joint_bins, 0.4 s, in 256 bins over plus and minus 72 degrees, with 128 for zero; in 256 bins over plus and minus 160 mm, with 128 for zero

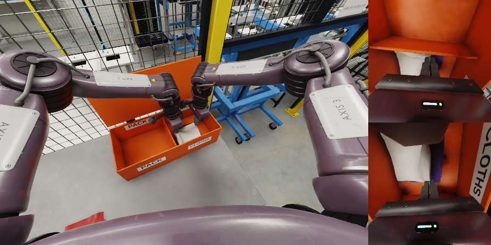R joints 100 18 -124 75 -60 22 39, 552 -111 61, -6 7 -100, 94 34 -3, 2. L joints 100 7 -121 79 -56 16 95, 514 -6 61, -1 -9 -100, 94 34 -4, 3. Torso joints 775. Base. Head -6 53. Camera 132 -8 628, 60 -6 -80, -10 -100 0

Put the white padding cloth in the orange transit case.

125 125 128 122 131 127 126 1 126 127 126 123 130 127 125 0 128 128 128 128 128 128
